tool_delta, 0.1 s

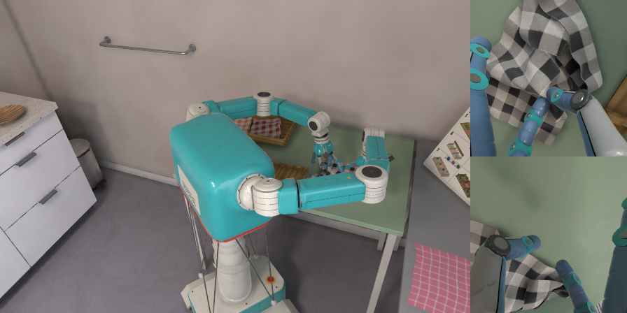R 433 1030 1081, -3 100 2, -72 -1 -69, 27, tips 0 -20 123, 92 0 112, 0 20 123, -92 0 112. L 304 1025 1172, 19 97 -15, -74 3 -67, 0, tips 0 6 123, 76 0 122, 0 -7 124, -75 0 122. Base. Camera 1095, -6 62 78, 100 9 0

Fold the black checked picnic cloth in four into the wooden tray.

R500500500500500500499t500500500i504500497m500500500r496500496 L496501505500497502500t500477483i500500500m500532473r500500500 B500500500
